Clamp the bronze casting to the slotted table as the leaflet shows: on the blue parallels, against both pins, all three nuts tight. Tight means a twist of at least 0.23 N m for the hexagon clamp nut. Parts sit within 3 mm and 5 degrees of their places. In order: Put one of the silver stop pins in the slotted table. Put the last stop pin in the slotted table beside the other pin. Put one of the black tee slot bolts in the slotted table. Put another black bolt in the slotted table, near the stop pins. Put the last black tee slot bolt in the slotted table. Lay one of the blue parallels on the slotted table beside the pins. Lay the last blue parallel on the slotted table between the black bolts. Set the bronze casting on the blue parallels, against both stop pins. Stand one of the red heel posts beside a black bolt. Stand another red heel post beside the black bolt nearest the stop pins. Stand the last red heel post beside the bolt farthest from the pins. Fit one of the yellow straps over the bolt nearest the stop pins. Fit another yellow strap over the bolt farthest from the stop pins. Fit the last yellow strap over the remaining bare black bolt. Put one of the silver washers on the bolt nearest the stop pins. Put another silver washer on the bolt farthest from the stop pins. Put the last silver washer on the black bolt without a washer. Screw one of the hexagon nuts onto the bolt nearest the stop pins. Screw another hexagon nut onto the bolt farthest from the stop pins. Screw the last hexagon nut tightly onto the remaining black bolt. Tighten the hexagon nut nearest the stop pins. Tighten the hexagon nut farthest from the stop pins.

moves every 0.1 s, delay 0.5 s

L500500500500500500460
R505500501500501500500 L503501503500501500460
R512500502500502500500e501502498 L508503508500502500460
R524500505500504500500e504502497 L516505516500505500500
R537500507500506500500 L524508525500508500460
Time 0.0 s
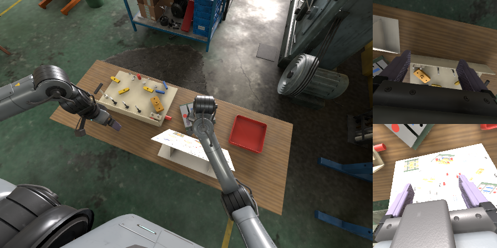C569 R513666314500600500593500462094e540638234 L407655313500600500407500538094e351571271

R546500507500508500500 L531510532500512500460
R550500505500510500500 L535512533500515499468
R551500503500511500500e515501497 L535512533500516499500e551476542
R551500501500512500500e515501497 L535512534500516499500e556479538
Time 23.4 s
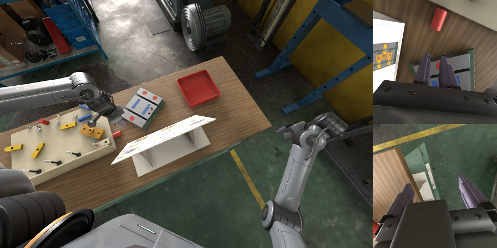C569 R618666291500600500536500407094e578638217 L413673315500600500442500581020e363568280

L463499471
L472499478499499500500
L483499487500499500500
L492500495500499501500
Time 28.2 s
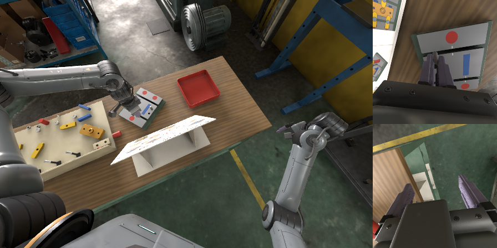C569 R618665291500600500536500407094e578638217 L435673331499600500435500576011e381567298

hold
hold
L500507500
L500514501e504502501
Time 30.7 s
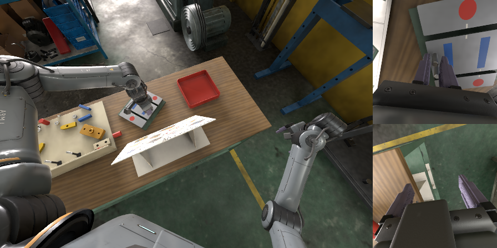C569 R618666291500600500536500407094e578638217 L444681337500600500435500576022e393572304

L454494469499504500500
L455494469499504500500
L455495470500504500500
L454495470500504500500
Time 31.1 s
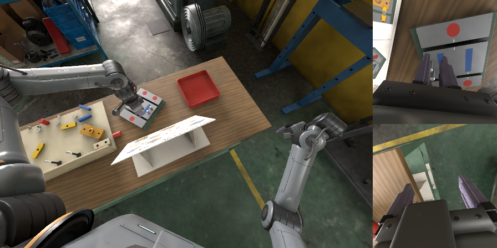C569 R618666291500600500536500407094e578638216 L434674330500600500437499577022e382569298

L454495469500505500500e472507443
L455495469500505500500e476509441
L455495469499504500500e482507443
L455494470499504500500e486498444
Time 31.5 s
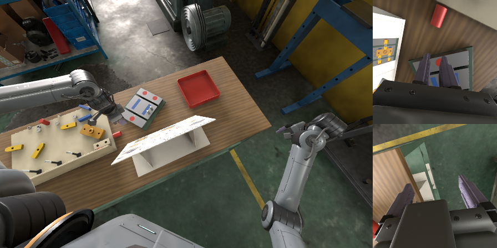C569 R618666291500600500536500407094e578638216 L413672317500600500442500581022e363569280

L454494470500504501500e491492447
L453495469500504501500e495487451
Re501500500 L455495470500504500500e499483455
L455494471500504500500
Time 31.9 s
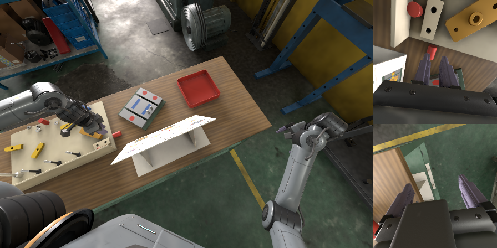C569 R618666291500600500536500407094e578638217 L396669305500600500447500585022e350571255

L457494473500503500500
L468496479
L480498486500501501500
L491499494
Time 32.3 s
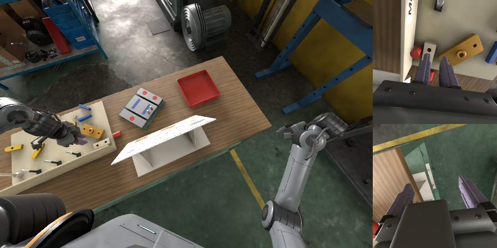C569 R618666291500600500536500407094e578638217 L373666289500600500453500588022e346568231

L497500498
hold
hold
L500508500e499505500
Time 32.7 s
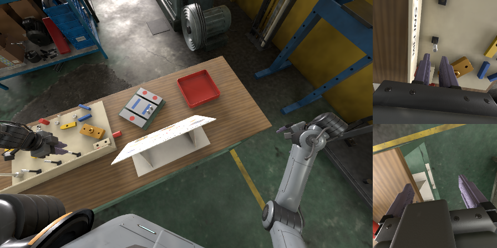C569 R618666291500600500536500407094e578638217 L358664279501600500456500590022e348562214

L500516500
L500522500
L500525500
L500520500
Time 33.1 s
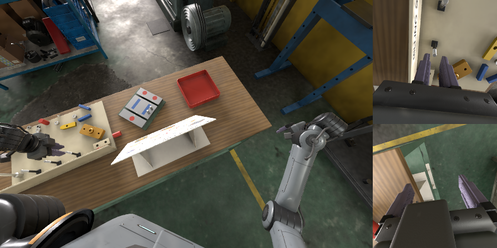C569 R618666291500600500536500407094e578638217 L355664277500600500457500590022e348562212

L500512500
L500505500
hold
hold
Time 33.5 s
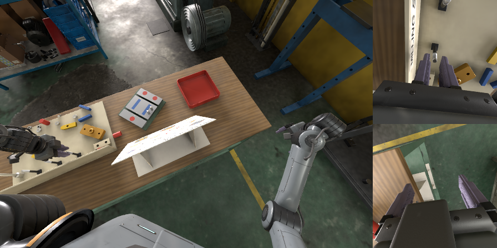C569 R618667291500600500536500407094e578638216 L355673277500600500457500590022e348565214

L500500500500499500478
hold
hold
hold
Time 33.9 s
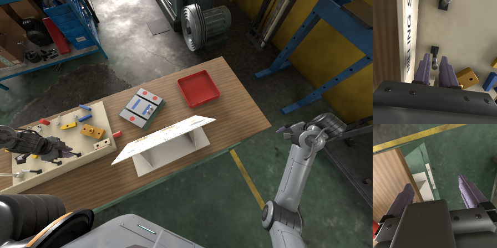C569 R618667291500600500536500407094e578638216 L355677277500600500457500590022e347566217

hold
hold
L501496502
L503490504500501500500e501501497
L509485514500503500500e499503505
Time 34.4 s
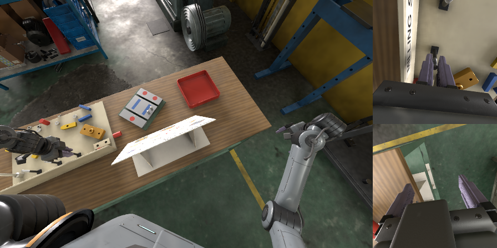C569 R618667291500600500536500407094e578638216 L355677277500600500456500590009e347566217

L518484528500506500500
L526485540500510500500
L528486544500512500500
L529487545500512500500e502505546
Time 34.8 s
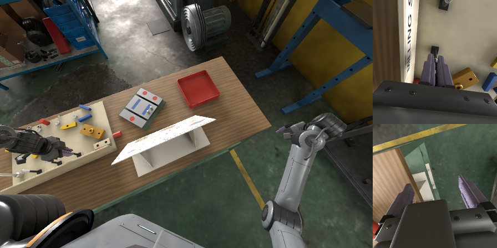C569 R618667291500600500536500407094e578638216 L355677278500600500456500590008e347566217

L530491545500513500500e505508548
L530496546500515500500
L530500547500515500500
L530502546500515500500
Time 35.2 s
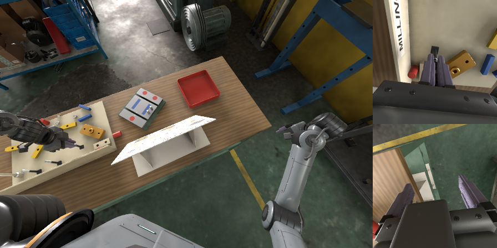C569 R618666291500600500536500407094e578638217 L363670289500600500465500594008e346566226

L530502546500516500500
L530503546500516500500
L530503546501516500500
L530502546501515500500
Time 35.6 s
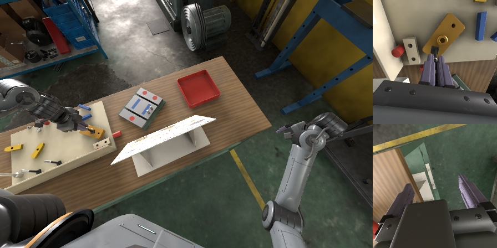C569 R618666291500600500536500407094e578638217 L375665309500600500485500599008e348568247

L529502546500514500500e534502544
L530503546500514500500e538500541
L530502547501514500500
L529503545501512500500
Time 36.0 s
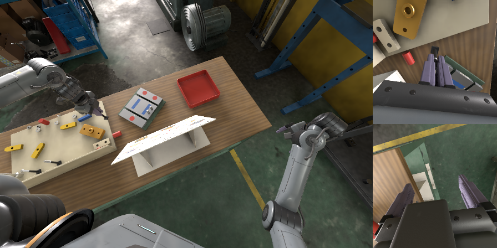C569 R618666291500600500536500407094e578638217 L389667329500600499509501600008e357569270

L528503544500511500500
L524502537500509500500
L518501527501505500500
L509501515501502501500
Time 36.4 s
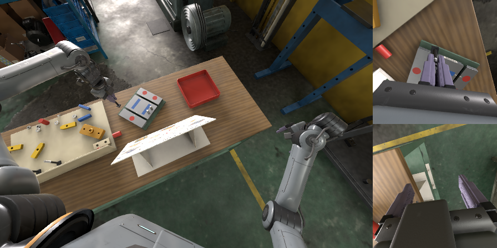C569 R618666291500600500536500407094e578638217 L400668348500600499529501596008e372570290

hold
hold
hold
hold
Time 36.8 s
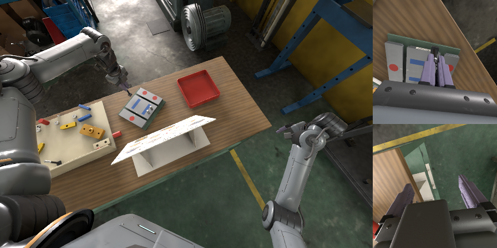C569 R618666291500600500536500407094e578638217 L414669369501600499547500588008e393573304

L500506501
L499513501
L499515500
L500512500
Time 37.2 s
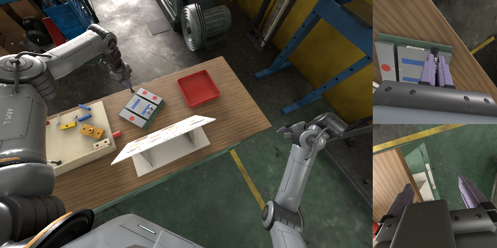C569 R618666291500600500536500407094e578638217 L417669373500600500549500587008e398574307

L501509499
L503506498
L506503497
L508500496
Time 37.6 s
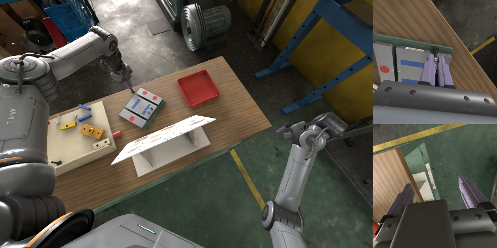C569 R618666291500600500536500407094e578638217 L416671373500600500549500587008e400575307

L508500495
L510500494
L515500492
L520500489
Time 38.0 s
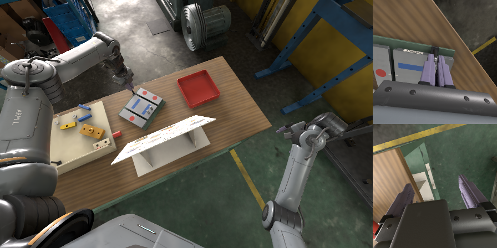C569 R618666291500600500536500407094e578638217 L417676373500600500549500587008e401578307

L520500489
L515500491
L508500495
hold
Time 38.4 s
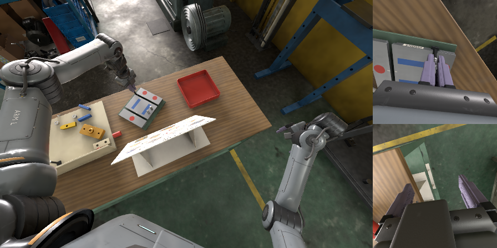C569 R618666291500600500536500407094e578638217 L421677371500600500549500587008e399577307

hold
hold
L500500500500500500514
hold
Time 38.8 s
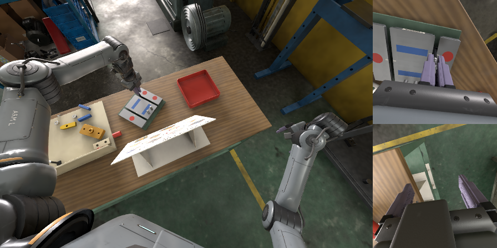C569 R618666291500600500536500407094e578638217 L429677366500600500549500587008e398577306

hold
hold
hold
hold
L500496500
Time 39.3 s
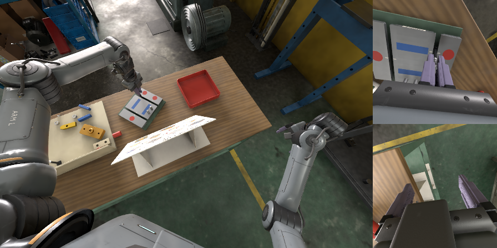C569 R618666291500600500536500407094e578638217 L429677366500600500549500587008e398577306

L500488500e498490501
L497481497
L492478492
L482482483500502500500
L471491472500504500500
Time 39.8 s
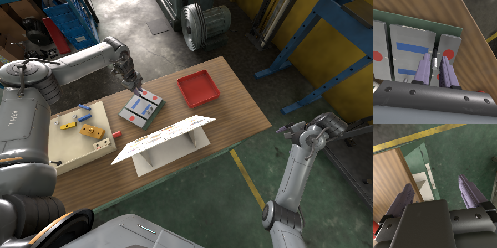C569 R618666291500600500536500407094e578638217 L429677366500600500549500587022e398577306

L465497464499505500500
L463499462499506500500
L463499463500507499500
L462499462500507499500
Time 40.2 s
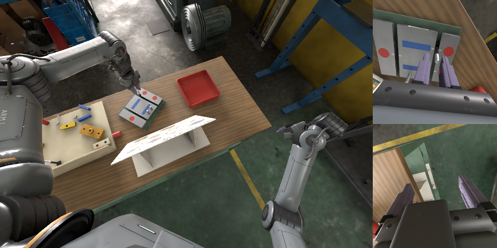C569 R618666291500600500536500407094e578638217 L428669364500600500549500587022e394573305

L462499461499507500500
L463499461499507500500
L463499462500508500500
L462499462500508500500
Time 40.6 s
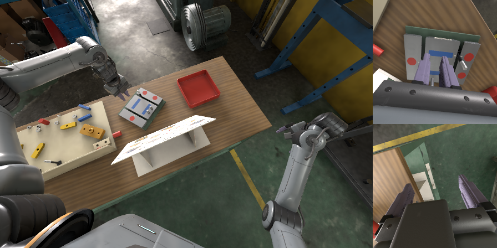C569 R618666291500600500536500407094e578638217 L414667350499600500555500583022e376570293

L462499462500508500500
L462499463500508500500e483498453
L462499462499508500500e485500453
L463499461499508500500e488498453
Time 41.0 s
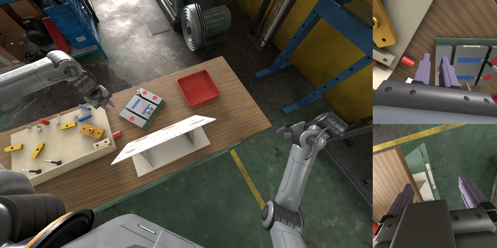C569 R618666291500600500536500407094e578638217 L397666333500600500564500577022e360569275

L463499462500508500500e492496452
L462499462500508500500e494496453
L462499462500508500500e498494455
L463499462500507500500e500493457
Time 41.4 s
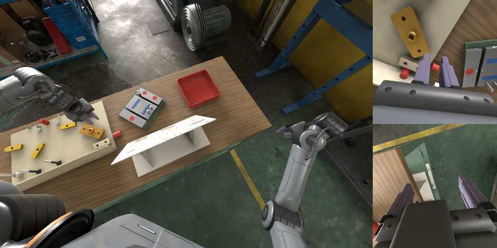C569 R618666291500600500536500407094e578638217 L380665316500600501573500568022e350568255

L463498462500507500500e503493460
L462499462500507501500e504491462
L462499462500506501500e506492467
L464499464500505500500e507492470
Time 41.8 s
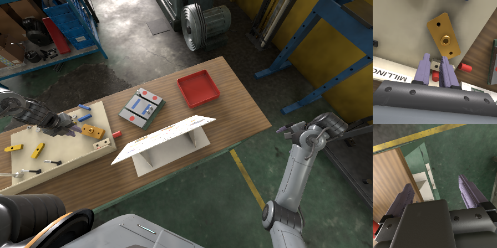C569 R618666291500600500536500407094e578638217 L363665298500600500581500558022e346567233

Re500502500 L470499469499504500500e506494477
L478498478500503500500
L488500489
hold
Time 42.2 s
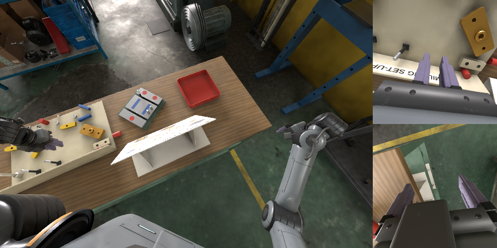C569 R618665291500600500536500407094e578638217 L347664281500600500587500549022e347563215

hold
L500499500
hold
L500504500
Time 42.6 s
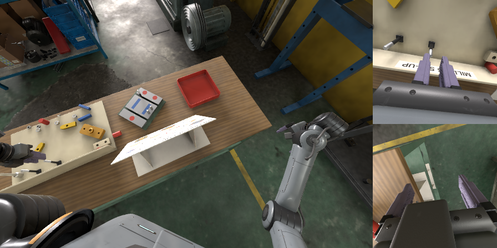C569 R618665291500600500536500407094e578638217 L334664268500600500590500543022e350560205

L501512501
L501519501
L500524500
L500523499e498510505
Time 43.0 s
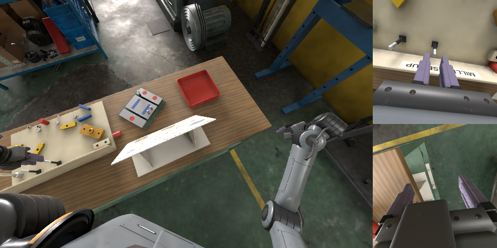C569 R618666291500600500536500407094e578638217 L333664267500600500590500543022e350560204

L500516500e499509505
L500509500e499505501
hold
hold
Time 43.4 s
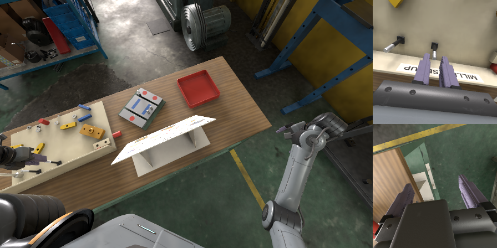C569 R618666291500600500536500407094e578638217 L333669267500600500590500543022e350562206

hold
L500500500500500500478
hold
hold
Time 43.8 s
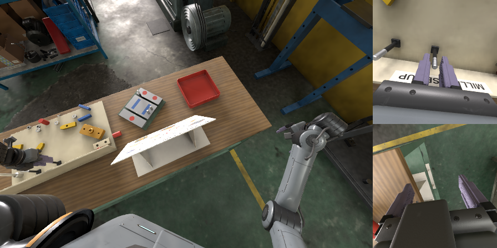C569 R618666291500600500536500407094e578638217 L333676267500600500590500543022e349565208

hold
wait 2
L502496501
L505490503500499500500
L513488509500498500500
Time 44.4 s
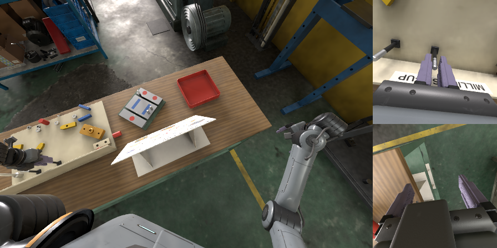C569 R618666291500600500536500407094e578638217 L333676267500600500590500543010e349565208

L527491517499498500500
L539493525500497500500e497505514
L544494529500495500500e496510518
L545494529500494500500
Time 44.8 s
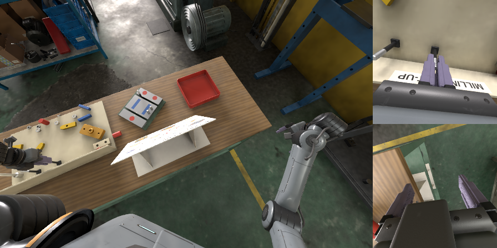C569 R618666291500600500536500407094e578638217 L333675267500600500590500543008e349565207

L545494529500495500500
L545494529500494499500
L545494529500494499500e499507539
L545494530500494500500e500507541
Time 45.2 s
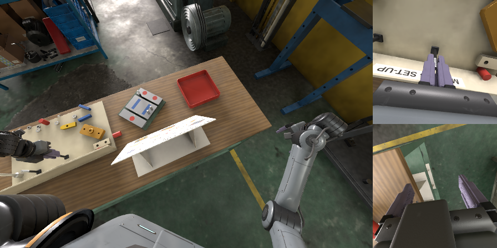C569 R618666291500600500536500407094e578638217 L346671276500600500588500547008e348565210

L545494530500493500500e503505546
L545494529500493500500
L545494529500493499500
L545494529500493499500
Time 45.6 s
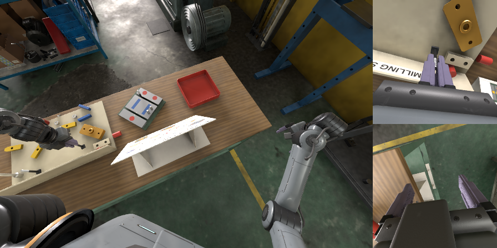C569 R618666291500600500536500407094e578638217 L364669287500600500584500554008e346567223

L545494529500492500500
L546494529500492500500
L545494529500493500500
L545494529500493500500
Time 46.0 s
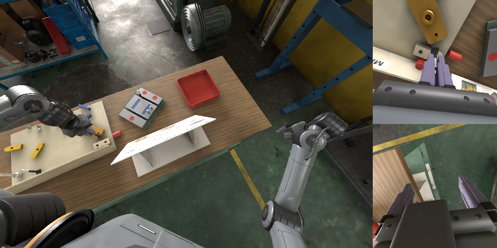C569 R618665291500600500536500407094e578638217 L384666300500600500578500562008e348569243

L545494529500493500500e531495546
L545494529500493499500e533494542
L545494530500494499500e535495540
L545495529500494500500e539497537
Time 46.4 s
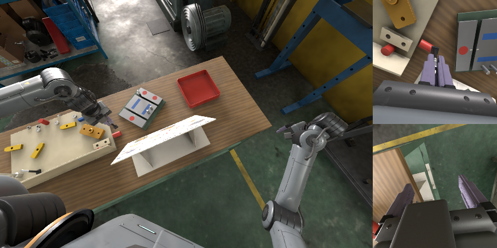C569 R618666291500600500536500407094e578638217 L406663315500600500569500572008e355569266

L545496529501494500500e540498532
L544498528501494500500e541498529
Re499501500 L541499526500495500500e544493526
L536505523500496500500e541495521
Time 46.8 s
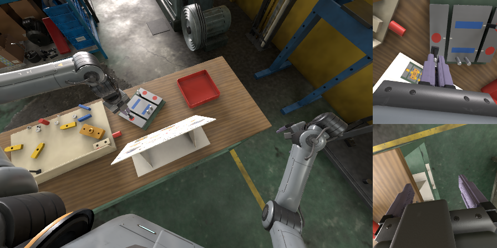C569 R618666291500600500536500407094e578638217 L426661328500600500561500579008e369567286

L529517519501497500500e534504516
L520523513500497500500
L513520508
L508512506501499499500
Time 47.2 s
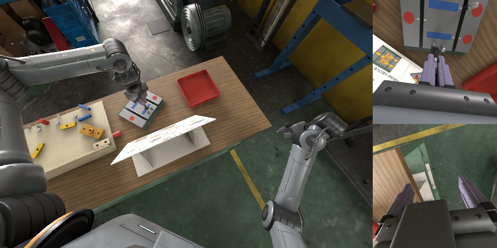C569 R618666291500600500536500407094e578638217 L446660340500600500554500584008e387566301

L503505503
L500501500
hold
hold
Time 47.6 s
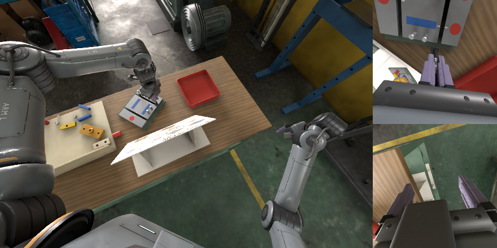C569 R618666291500600500536500407094e578638217 L457666348500600500550501587008e403567309

L499507500
L499514500
L499515500
L500513500
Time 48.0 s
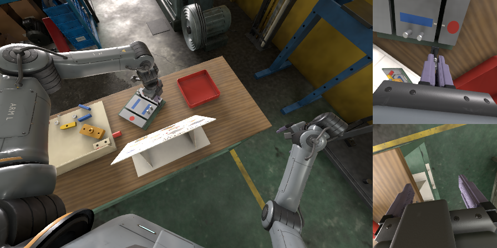C569 R618666291500600500536500407094e578638217 L459669349500600500549499587008e405569309

L499510501
L497506502
L494502503
L492500504
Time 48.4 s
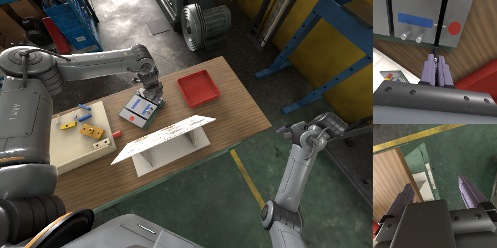C569 R618666291500600500536500407094e578638217 L459673349500600500549500587008e405571310

L491500505
L490500506
L484500509
L479500511
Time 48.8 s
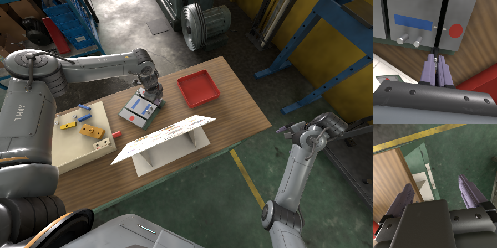C569 R618666291500600500536500407094e578638217 L458676350501600500549499587008e406573310

L480500511500500501500
L485501509
L492501504
hold
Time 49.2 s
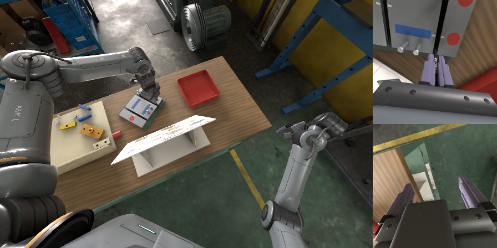C569 R618666291500600500536500407094e578638217 L454677352501600500549499587008e404573309

hold
hold
L500500500500500500514
hold
